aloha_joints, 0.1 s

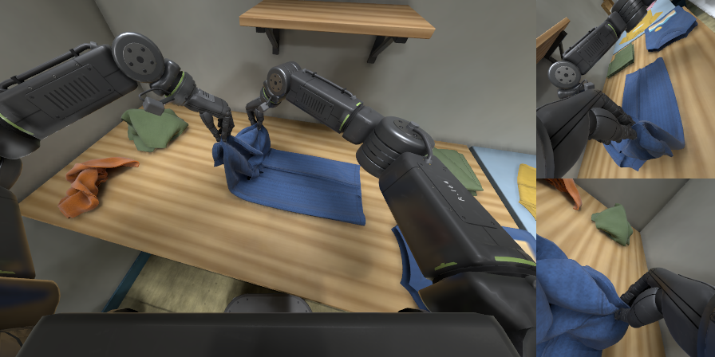R joints 83 9 -76 57 80 -61 -5, 651 42 142, 0 0 -100, 63 78 0, 0, tips 12 29 105, 17 43 105, 4 42 108, -11 39 103, -23 40 92. L joints 95 51 -79 106 109 -68 -19, 483 116 232, 0 0 -100, -27 96 0, 0, tips 12 -32 106, 19 -44 106, 3 -46 107, -11 -38 102, -24 -40 92. Torso joints 656. Base. Head 0 52. Camera 130 1 519, 61 0 -79, 0 -100 0
[1.653, 0.892, -1.376, 1.853, 1.897, -1.188, -0.332, 0.00, 0.012, -0.032, 0.106, 0.019, -0.044, 0.106, 0.003, -0.046, 0.107, -0.011, -0.038, 0.102, -0.024, -0.040, 0.092, 1.457, 0.163, -1.321, 1.001, 1.405, -1.058, -0.092, 0.01, 0.012, 0.029, 0.105, 0.017, 0.043, 0.105, 0.004, 0.042, 0.108, -0.011, 0.039, 0.103, -0.023, 0.040, 0.092, 0.656, 0.000, 0.000, 0.000, -0.001, 0.909]

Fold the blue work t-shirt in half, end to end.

[1.658, 0.874, -1.378, 1.860, 1.888, -1.182, -0.306, 0.00, 0.017, -0.066, 0.090, 0.016, -0.026, 0.098, 0.004, -0.035, 0.101, -0.010, -0.039, 0.103, -0.024, -0.040, 0.092, 1.456, 0.178, -1.318, 1.018, 1.411, -1.065, -0.100, 0.01, 0.016, 0.059, 0.091, 0.016, 0.026, 0.097, 0.004, 0.030, 0.101, -0.011, 0.038, 0.102, -0.024, 0.039, 0.092, 0.656, 0.000, 0.000, 0.000, -0.002, 0.908]
